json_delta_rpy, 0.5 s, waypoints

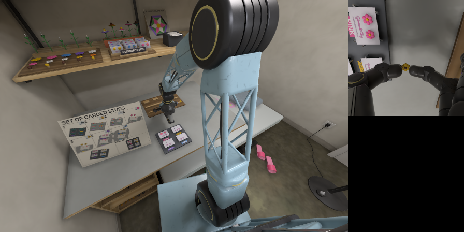R 600 104 849, 7 2 -100, 97 23 7, 12, tips 0 -19 158, 30 113 166, 0 16 160, -30 113 166. Base. Camera 18 186 1496, 67 -15 -72, -22 -98 0

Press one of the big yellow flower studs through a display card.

{"arm": {"position": {"x": -62.7, "y": -33.1, "z": -13.9}, "rotation": {"roll": -0.4, "pitch": 0.6, "yaw": -0.4}, "grip": 0.00, "thumb": {"thumb_x": 0.0, "thumb_y": 1.7, "thumb_z": -0.7}, "index": {"index_x": 0.0, "index_y": 0.3, "index_z": -0.7}, "middle": {"middle_x": 0.0, "middle_y": -2.6, "middle_z": -1.1}, "ring": {"ring_x": 0.0, "ring_y": -0.3, "ring_z": 0.2}}, "base": {"forward": -0.1, "left": 0.0, "turn_left": -0.1}}
